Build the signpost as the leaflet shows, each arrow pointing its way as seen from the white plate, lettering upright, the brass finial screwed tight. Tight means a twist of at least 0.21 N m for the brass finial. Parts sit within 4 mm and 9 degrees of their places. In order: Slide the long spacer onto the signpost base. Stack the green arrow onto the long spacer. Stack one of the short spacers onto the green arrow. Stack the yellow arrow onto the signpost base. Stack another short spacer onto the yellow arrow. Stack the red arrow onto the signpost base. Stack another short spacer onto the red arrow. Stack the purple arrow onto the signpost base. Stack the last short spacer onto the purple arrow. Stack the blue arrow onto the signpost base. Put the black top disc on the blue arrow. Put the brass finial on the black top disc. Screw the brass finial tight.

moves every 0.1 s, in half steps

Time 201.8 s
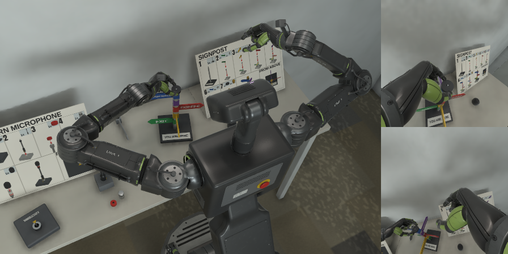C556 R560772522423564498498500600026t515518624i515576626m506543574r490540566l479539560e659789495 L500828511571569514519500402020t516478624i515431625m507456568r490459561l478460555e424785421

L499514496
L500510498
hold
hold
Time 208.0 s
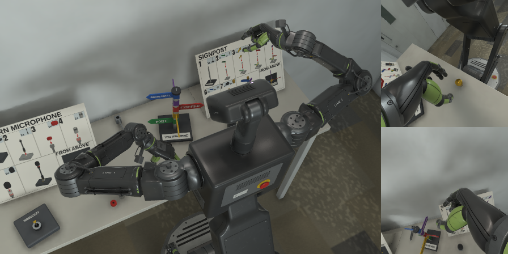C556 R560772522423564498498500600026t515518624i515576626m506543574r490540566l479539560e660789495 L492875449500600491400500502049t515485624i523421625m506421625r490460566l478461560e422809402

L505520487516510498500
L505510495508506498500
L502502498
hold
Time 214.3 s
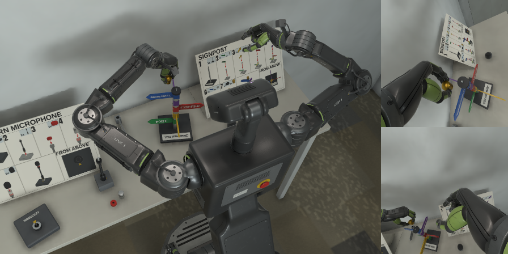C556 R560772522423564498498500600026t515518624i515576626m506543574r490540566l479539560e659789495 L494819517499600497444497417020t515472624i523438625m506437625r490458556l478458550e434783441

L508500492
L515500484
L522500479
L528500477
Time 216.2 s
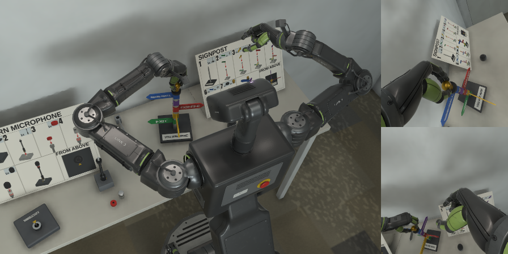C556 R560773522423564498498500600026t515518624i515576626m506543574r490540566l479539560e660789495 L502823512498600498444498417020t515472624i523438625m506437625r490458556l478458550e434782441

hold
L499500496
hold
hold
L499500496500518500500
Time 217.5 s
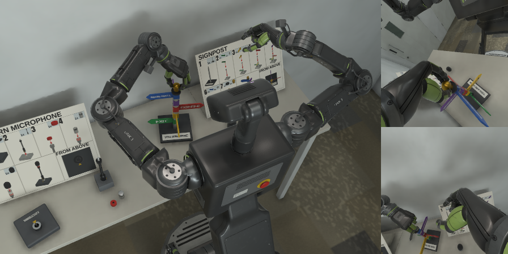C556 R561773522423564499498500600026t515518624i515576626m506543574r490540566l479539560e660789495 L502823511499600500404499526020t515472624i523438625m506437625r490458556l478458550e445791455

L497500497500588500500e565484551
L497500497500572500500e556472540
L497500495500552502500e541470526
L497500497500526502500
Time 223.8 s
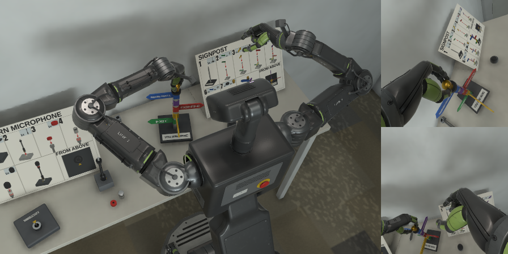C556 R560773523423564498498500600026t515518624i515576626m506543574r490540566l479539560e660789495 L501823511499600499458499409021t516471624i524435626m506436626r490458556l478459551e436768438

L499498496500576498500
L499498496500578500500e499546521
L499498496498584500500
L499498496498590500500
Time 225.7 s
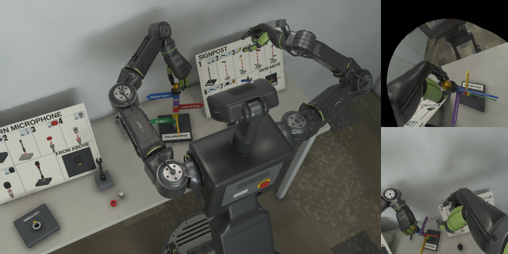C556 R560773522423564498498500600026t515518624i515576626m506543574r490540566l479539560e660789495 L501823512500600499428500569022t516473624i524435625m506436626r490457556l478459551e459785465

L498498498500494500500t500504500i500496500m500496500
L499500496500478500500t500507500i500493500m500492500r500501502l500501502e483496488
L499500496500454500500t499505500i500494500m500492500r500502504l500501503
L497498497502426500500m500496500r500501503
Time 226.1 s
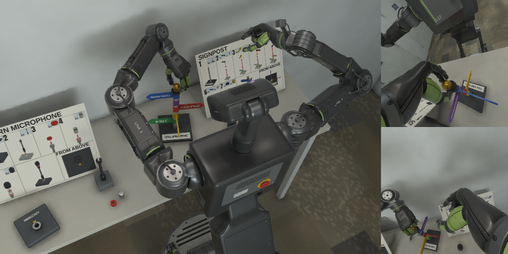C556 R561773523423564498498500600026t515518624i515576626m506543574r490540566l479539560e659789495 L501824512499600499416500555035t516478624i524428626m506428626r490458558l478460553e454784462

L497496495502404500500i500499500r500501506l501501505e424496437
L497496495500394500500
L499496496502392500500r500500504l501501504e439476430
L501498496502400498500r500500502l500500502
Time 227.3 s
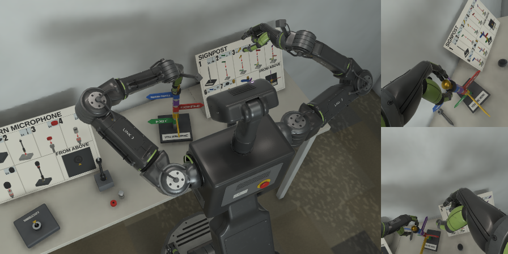C556 R561772522423564498498500600026t515518624i515576626m506543574r490540566l479539560e660789495 L501823511500600499491499400037t515479624i524427625m506427626r490460566l479461560e441759439

L500498498500398500500
L502496498500392500500
L502498498500392500500
L502498498500392502500
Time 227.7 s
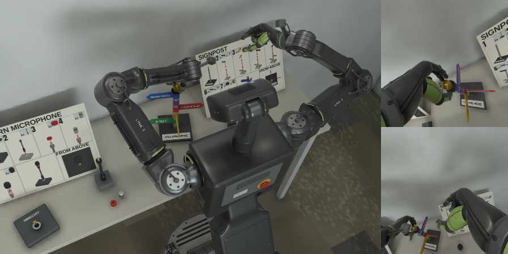C556 R561773522423564498498500600026t515518624i515576626m506543574r490540566l479539560e660789495 L501823511501600499565499424037t515479624i524427625m506427626r490460566l479461560e456753450

L499498496498392502500e589496556
L499500496498390500500
L501498496500390498500
L501498496500390498500e543560552
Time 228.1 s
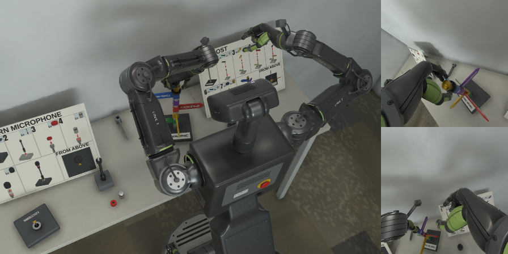C556 R561773522423564498498500600026t515518624i515576626m506543574r490540566l479539560e659789495 L501823512500600500600500497037t515479624i524427625m506427626r490460566l479461560e473754461

L499500496498398500500
L499502496498420500500e533532527
L500498498500444500500e529504512
L501498496500470498500
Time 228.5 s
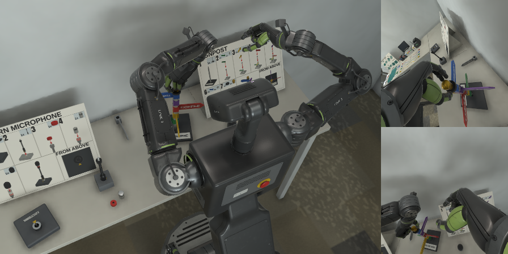C556 R560773523423564498498500600026t515518624i515576626m506543574r490540566l479539560e659789495 L501823512500600499583501556037t515479624i524427625m506427626r490460566l479461560e479762467

L501498496
L499498496500500500500
hold
Lt500495500i500505500m500506500
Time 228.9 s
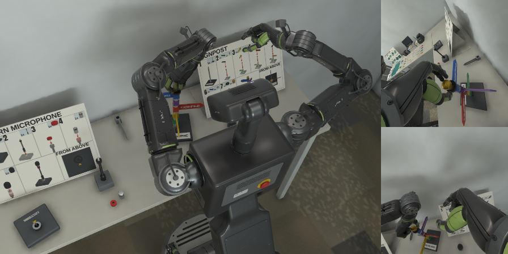C556 R560773522423564498498500600026t515518624i515576626m506543574r490540566l479539560e659789495 L502823512500600499580501559037t515479624i524427625m506427626r490460566l479461560e479762467

L499498496
L499498494i500506500m500506500
Lt500496500i500506500m500506500
L499498496500502500500i500506500m500506500
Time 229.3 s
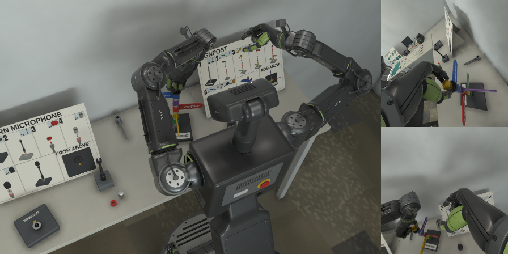C556 R560773522423564498498500600026t515518624i515576626m506543574r490540566l479539560e659789495 L502823511500600499581501559024t515474624i524434626m506436626r490460566l479461560e479762467

L499498496t500496500i500503500m500506500
Lt500498500m500502499
Lt500493499i499504499m500503498r500500499l500500498
L500498498500506500500t501490497i499506498m500504497r500500497l501500497
L499498496500524500500t500492498i499505498m500504498e492504500
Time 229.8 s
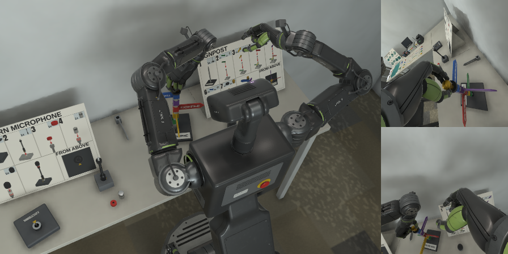C556 R560773522423564498498500600026t515518624i515576626m506543574r490540566l479539560e659789495 L502823511500600499582501557021t515472624i524435626m506437626r490460565l479461558e479762467

L499498496500544498500r500500497l501499497e476508495
L499498496502572498500r500500497
L499498496502592500500l500500498e474456469
L499498496500600500500t500492498i499506499r500500497l500500498e471448462
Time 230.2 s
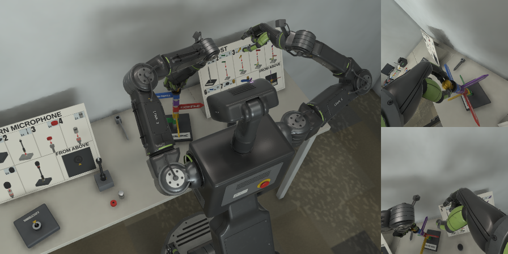C556 R560772522423564498498500600026t515518624i515576626m506543574r490540566l479539560e659789495 L501823511501600499600500509021t515472624i524435625m506437625r490460561l479460555e473758463

L499498496500602500500t500491497m500505498l500500498
L499498496500602500500t500490497i499507498r500499497l500499498
L500498498500602500500l500499498
L500498498500602500500t500491498l500499498
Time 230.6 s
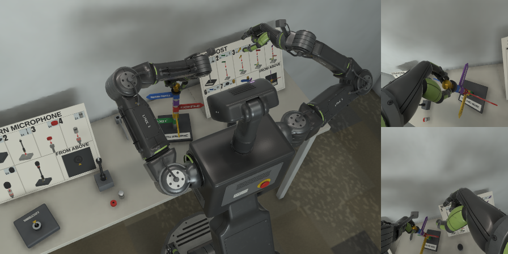C556 R560773522423564498498500600026t515518624i515576626m506543574r490540566l479539560e660789495 L501823511500600498577499436021t515472624i524435626m506437625r490459558l479459552e459755454

L501498496500602498500r500499499
L501498496500602498500
L501498496500600498500e430540446
L501498496500594498500r499499499
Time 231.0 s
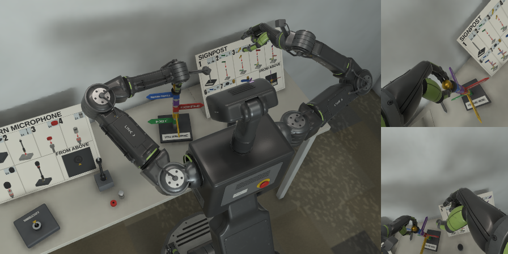C556 R560773523423564498498500600026t515518624i515576626m506543574r490540566l479539560e660789495 L501824511499600498509498400021t515472624i524435625m506437625r490459557l478459551e442762442

L501498496500586498500
L501498496500582498500
L501498494500580498500
L501498494500580498500
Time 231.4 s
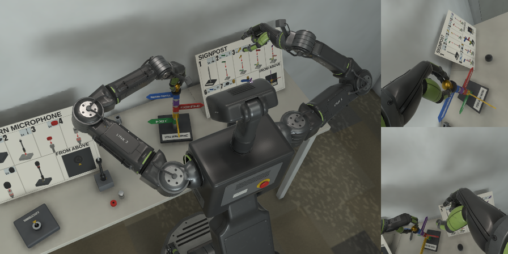C556 R560773523423564498498500600026t515518624i515576626m506543574r490540566l479539560e660789495 L501824512499600499447499415021t515472624i524435625m506437625r490458556l478459551e434772438

L501498496500582498500e498576527
L501498496498588498500
L499498494498594498500
L501498494498600500500
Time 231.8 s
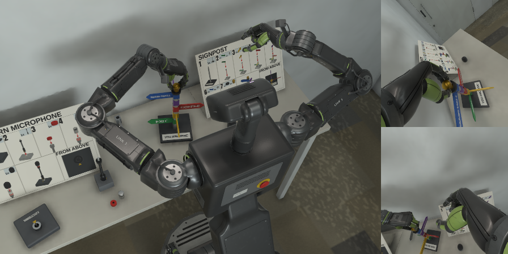C556 R560773523423564498498500600026t515518624i515576626m506543574r490540566l479539560e660789495 L501824512499600500406499466021t515472624i524435625m506437625r490458556l478459551e436786445

L501498494498602500500
L499498494500604500500e570506572
L499498494500604500500
L499498494500602500500t502492498i499505499m500505498r500499499l500499500e585484567
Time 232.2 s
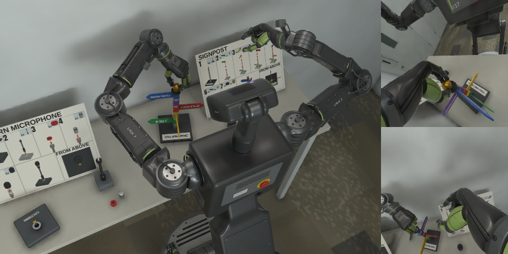C556 R561773523423564498498500600026t515518624i515576626m506543574r490540566l479539560e659789495 L502824512500600500409500542021t514472624i524436625m506437625r490458556l478459551e451788460

L499498494498586500500t502493499m500504499e574472547
L499498494500564502500t502492498e557472532
L497498497500534502500t502490498
L497498497500512500500
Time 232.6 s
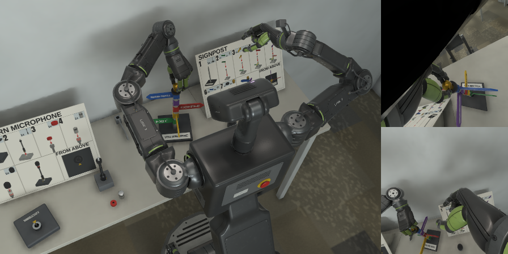C556 R561773522423564498498500600026t515518624i515576626m506543574r490540566l479539560e659789495 L502823512500600499440501580021t516473624i523436625m506438625r490457556l478458551e462784467

hold
Lt501489497i500506498m500504498
Lt501491498i500505499
Lt500496499i500502499m500502499
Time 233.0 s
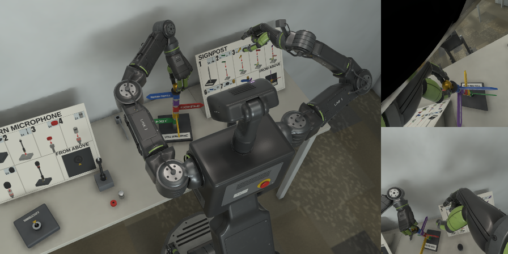C556 R560773522423564498498500600026t515518624i515576626m506543574r490540566l479539560e659789495 L502823512501600499441501581021t515473624i524436625m506437625r490457556l478458551e462784467

L497498495500498502500t500501500i499499500m500499500
Lt500503500i499497500m500497500
L497498497500496500500t501505500i499495500m500495500
L500498498500482500500t501507500i500492500m500490500r500501504l501502502
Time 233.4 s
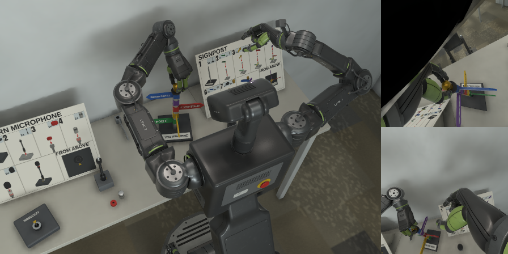C556 R560772522423564498498500600026t515518624i515576626m506543574r490540566l479539560e659789495 L501823512500600499440501580027t515476624i523433625m506434625r490457556l478458551e462784467

L500498498500462500500t500503500i500494500m500492500l500501502e474498485
L499498496502434500500i501497500m500496500r500502507l500501504
L497498497502410500500l500501503e427498451
L497498495500400500500m500501500r500500503l501502504
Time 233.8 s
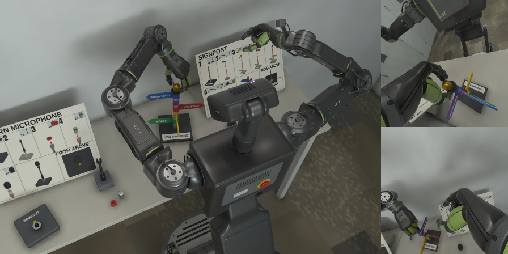C556 R560773523423564498498500600026t515518624i515576626m506543574r490540566l479539560e659789495 L501824512499600499410500544037t515479624i524427625m506427625r490460563l478460555e451784459

L499496494500398500500r500500502l501501503
L499496496502396500500r500500502l501501503e437480430
L500498498502396500500r500500502
L502496498503406497500l500500502e466456442
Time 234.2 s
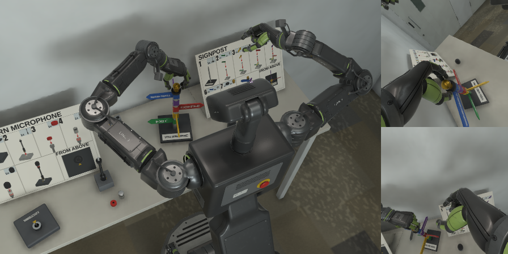C556 R560772522423564498498500600026t515518624i515576626m506543574r490540566l479539560e660789495 L501824511498600498406498467037t515479624i524428625m506428625r490459565l479461559e437779445

L501496496503414497500r500500501e485436452
L499496496502418500500
L499498496502422500500
L499498496502424498500
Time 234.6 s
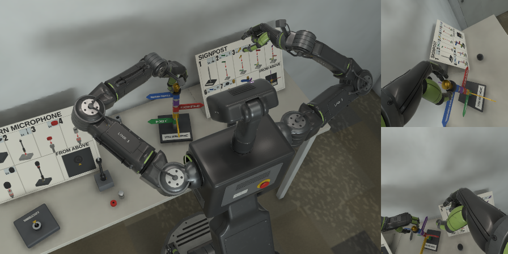C556 R560772522423564498498500600026t515518624i515576626m506543574r490540566l479539560e660789495 L501824511499600499443499418037t515479624i524428625m506428625r490459566l478461560e436765437

L502498498500424498500e535436500
L502498498500422500500e535460517
L499498496500418500500e530488532
L499498496500410500500
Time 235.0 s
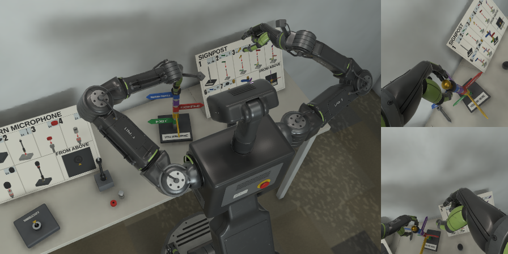C556 R561772522423564498498500600026t515518624i515576626m506543574r490540566l479539560e660789495 L501824511500600499500499400037t515479624i524428625m506428625r490459566l478461560e443756439

L500498498500402500500
L502498498500398500500e582466555
L502498498500396500500
L501498496498396500500
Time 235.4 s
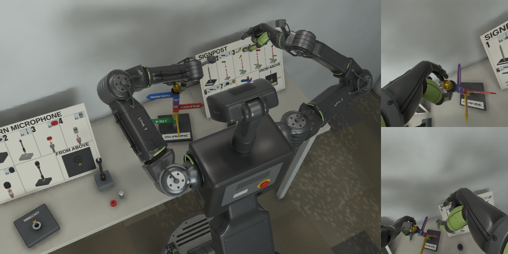C556 R561773522423564498498500600026t515518624i515576626m506543574r490540566l479539560e660789495 L501823511501600499569499428037t515479624i524428625m506428625r490459566l478461560e459750450

L501498494498398500500e583498551
L499500496498398500500
L499498496498398500500e558532548
L501500496498396500500e531570554
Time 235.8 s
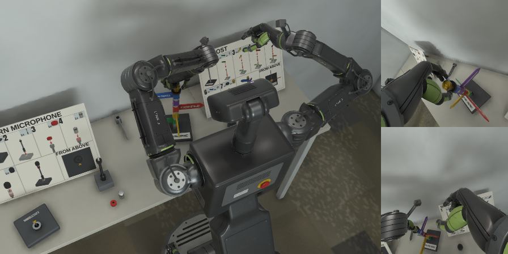C556 R561773522423564498498500600026t515518624i515576626m506543574r490540566l479539560e659789495 L501823511500600499600500497037t515479624i524428625m506428625r490459566l478461560e474753461

L501500496500400500500e519578549
L499500496500420498500e525540527
L499498496500442498500e527506512
L501496496500470500500
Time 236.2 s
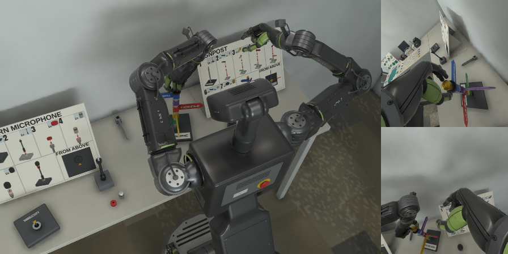C556 R560773523423564498498500600026t515518624i515576626m506543574r490540566l479539560e659789495 L501823512500600499583500556037t515479624i524428625m506428625r490459566l478461560e478762467

hold
hold
hold
hold
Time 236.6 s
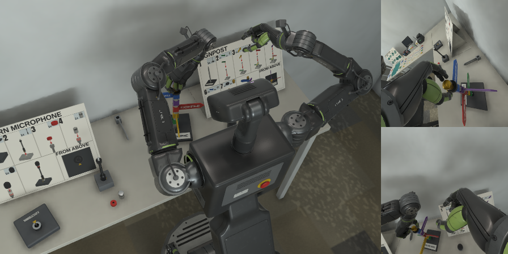C556 R560772522423564498498500600026t515518624i515576626m506543574r490540566l479539560e659789495 L502823511500600499581501559037t515479624i524428625m506428625r490459566l478461560e479762467

hold
L497498497t500495500i500505500m500505500
L497500497
Li500505500m500505500
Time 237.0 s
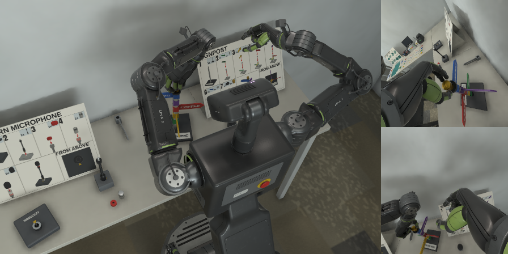C556 R560773522423564498498500600026t515518624i515576626m506543574r490540566l479539560e659789495 L501823511500600499581501559029t516475624i524431626m506431625r490459566l478461560e479762467

Lt499496500i500506500m500505500
Lt499496500i500505500m500505500
L500498498500502500500t500501500i500506500m500505500
Lt500499500i499502500m500501500
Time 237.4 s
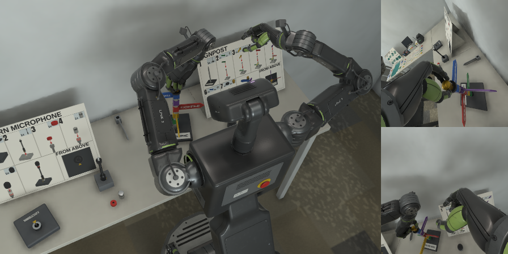C556 R560773522423564498498500600026t515518624i515576626m506543574r490540566l479539560e659789495 L501823512500600499581501559023t515474625i524436626m506436626r490459566l478461560e479762467

L499498496500504500500t500494499i499503499m500502499r500500499l501500499
L499498496500520500500t501489497i499505498m500504498r500500497l501500497e494502499
L499498496500542500500t501487497i499506498m500505498e479508497
L499498496502570500500r500500497l501500497
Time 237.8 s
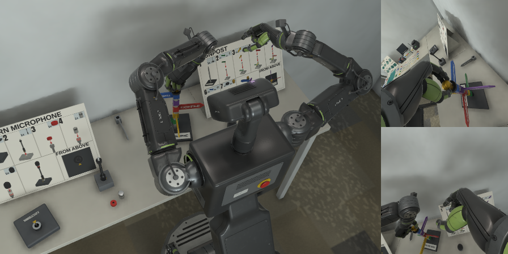C556 R561773523423564498498500600026t515518624i515576626m506543574r490540566l479539560e660789495 L501824512500600498590501544021t516472624i524436626m506437625r490459564l479461557e476762467

L499498496502592500500t500488497i499507498m500506498r500500497l501500497e474458469
L499498496500600500500e470448460
L497498497498600500500r500500497l500500498
L497498497498602500500t499488497l500500498
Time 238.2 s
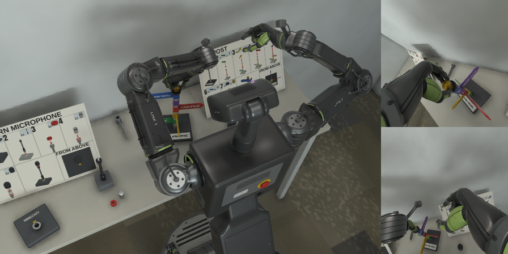C556 R561772522423564498498500600026t515518624i515576626m506543574r490540566l479539560e659789495 L501824511500600498596500472021t516472624i524436626m507437625r490460561l479461554e468755459

L499498496500602498500r500499497l500500498
L499498496500602498500
L499498494502602500500
L499498494502602498500r500499498l500499499
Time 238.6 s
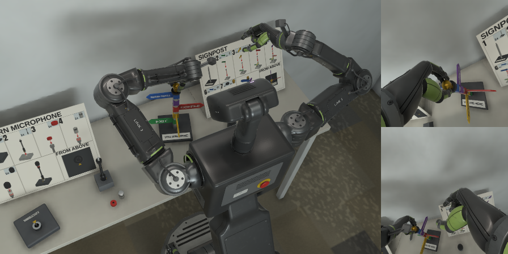C556 R560773523423564498498500600026t515518624i515576626m506543574r490540566l479539560e659789495 L501824511499600499548499412021t516472624i524436626m507437626r490459558l479461552e450758449

L499498494500600498500e428538445
L499498496500594498500
L499498496500586498500
L497498497500582498500t499490497i499508498m499507497r499499499l500499499
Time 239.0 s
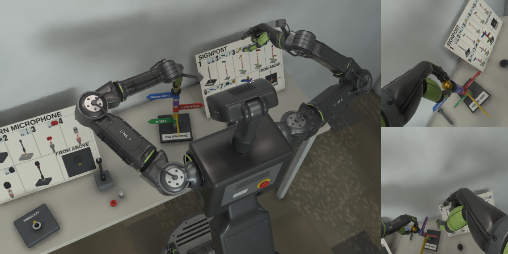C556 R560773522423564498498500600026t515518624i515576626m506543574r490540566l479539560e660789495 L501824511499600499477499403021t516471624i524436626m507436626r490458556l479460552e437766439

L497498497500580498500
L497498497500580498500
L497498497500584498500e495578524
L497498497498586498500
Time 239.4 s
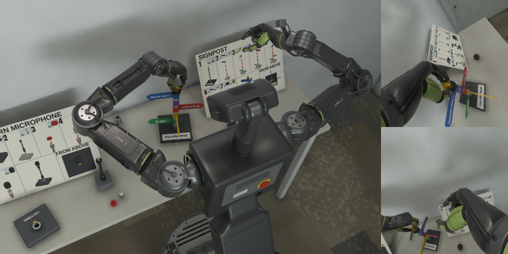C556 R561773522423564498498500600026t515518624i515576626m506543574r490540566l479539560e660789495 L501824512499600500424499435021t515472624i525436626m506436626r490457556l478459551e434779440

L497498497498592498500
L497498497498598500500
L497498497498602500500
L497498497500604498500e568508571
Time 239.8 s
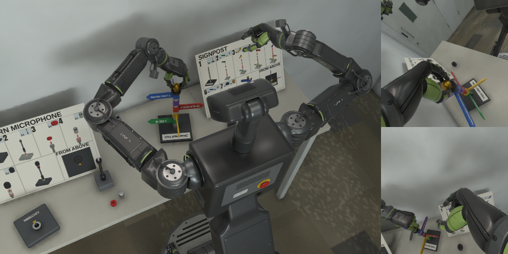C556 R561773523423564498498500600026t515518624i515576626m506543574r490540566l479539560e660789495 L501824512499600499400499502020t515471624i525436626m506436626r490457556l478459551e442788452

L497498497500602498500
L497498497500602500500e585488565
L499498496500586502500e575474548
L499498496500566502500e559472534
